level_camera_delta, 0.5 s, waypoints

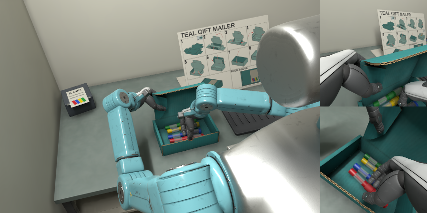R 45 779 700, -8 96 -28, -28 25 93, 23, tips 16 25 125, 21 63 125, 4 63 124. L -40 691 771, 70 71 6, 10 -2 -99, 12, tips 14 -33 123, 21 -59 124, 4 -61 125. Base. Camera 1666, -5 67 74, 100 7 0

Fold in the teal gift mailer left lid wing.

R502512498497500499508t500500500i500500500m499515506 L501501504500499500488t501490497i500507498m500504499 B500500500
